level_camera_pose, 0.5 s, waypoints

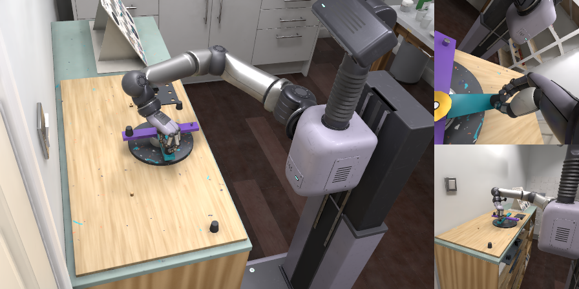R -62 812 868, 0 100 -7, 89 -3 -46, 12, tips 13 26 105, 20 52 106, 5 50 106, -8 36 46. Base. Camera 898, 6 67 74, 100 -9 0
R484703467500600493589497454012t500500500i500500500m500500500r500500500 B500500500

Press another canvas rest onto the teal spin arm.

R484705467501600494589497454000t502523491i499489496m500488494r499500500
